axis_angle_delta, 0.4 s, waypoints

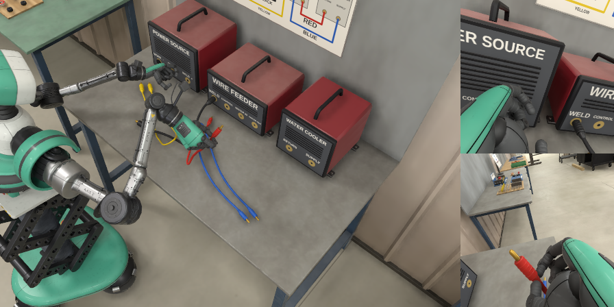R 455 -555 338, 66 -27 -70, -42 -91 -5, 0, tips 18 35 106, 19 56 108, 7 45 63, -10 43 56, -22 42 51. L 701 -98 128, 31 -76 -58, -95 -26 -16, 25, tips 16 -19 107, 17 -74 108, 6 -44 75, -10 -40 66, -22 -39 60. Base. Camera -180 -1164 1398, 47 40 -79, 66 -75 2

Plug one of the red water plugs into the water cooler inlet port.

right position: -1.3 -3.3 5.6; rotation: -0.38 -0.63 -0.67 7.1; gripper: 0.0; thumb: 0.0 1.0 -0.5; index: 0.1 -0.9 -0.5; middle: 0.0 0.0 -0.1; ring: 0.0 0.0 0.0; little: 0.1 -0.1 0.1
left position: 0.0 0.0 0.0; gripper: 2.4; thumb: 0.0 0.0 0.0; index: 0.0 0.0 0.0; middle: 0.0 0.0 0.0; ring: 0.0 0.0 0.0; little: 0.0 0.0 0.0
base: 0.0 0.0 0.0
